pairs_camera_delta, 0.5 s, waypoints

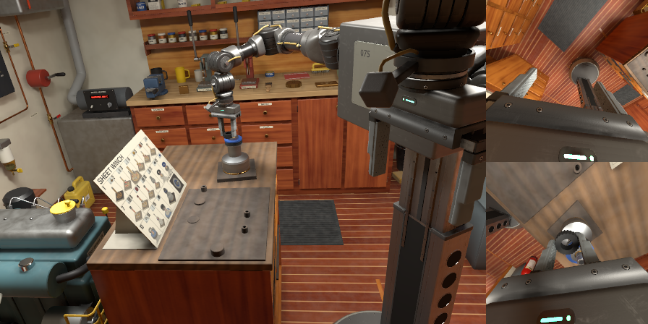R -60 -117 1491, 8 89 44, -88 -14 46, 42. L 197 28 420, 8 89 44, -39 -38 84, 110. Base. Camera 771, -9 -89 -44

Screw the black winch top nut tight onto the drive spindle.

R: position x=+13 y=-37 z=+53 rotation rx=+0.1 ry=+0.0 rz=+0.1 grip=-6 | L: position x=-1 y=+0 z=-1 | base forward=+0 left=+0 turn_left=-0.1
